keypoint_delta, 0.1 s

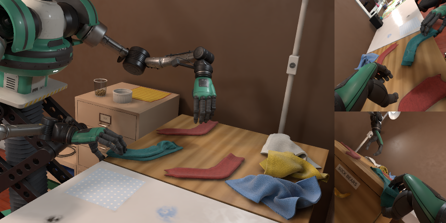R -134 498 991, 68 73 -9, 72 -69 -9, 56, tips 15 12 124, 21 83 125, 4 84 125, -12 81 122, -27 83 109. L 131 408 1139, 1 100 0, 1 0 100, 42, tips 15 -18 124, 21 -75 125, 4 -75 126, -13 -76 122, -27 -78 109. Base. Camera 670, 2 33 94, 100 -7 0

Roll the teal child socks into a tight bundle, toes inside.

R506496499498499500494508500t500501500i500498500m500499500r500500500l500500500 L500500500500500504500500495t500500500i500499500m500500500r500499500l500499500 B500500500
